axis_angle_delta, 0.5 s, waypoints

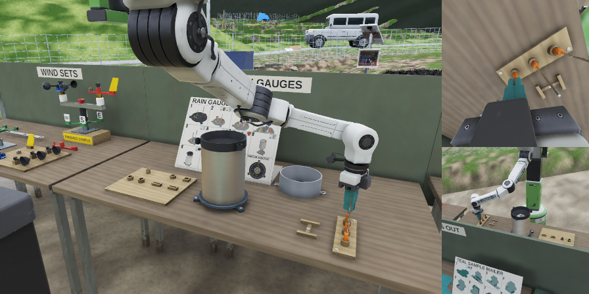R 758 -362 69, -1 0 -100, -90 43 1, 3. Base. Camera -146 -288 548, 88 35 -33, 37 -93 0

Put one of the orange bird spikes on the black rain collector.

position: 0.1 0.1 1.6; gripper: 0.0
base: 0.0 0.0 0.0
